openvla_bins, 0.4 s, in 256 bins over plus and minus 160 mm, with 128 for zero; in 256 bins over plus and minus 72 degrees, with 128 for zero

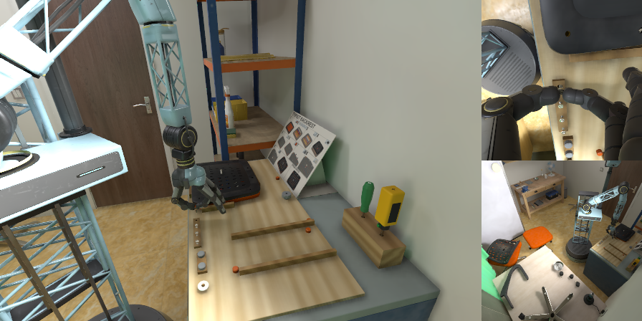R -164 173 882, 10 90 43, 99 -12 2, 3, tips 0 -15 158, 30 97 175, 0 11 160, -30 98 175. Base. Camera 588, -5 -90 -43

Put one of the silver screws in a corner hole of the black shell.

127 97 162 131 174 150 0 128 128 128 128 127 129 128 128 128 128 124 129 128 128 128
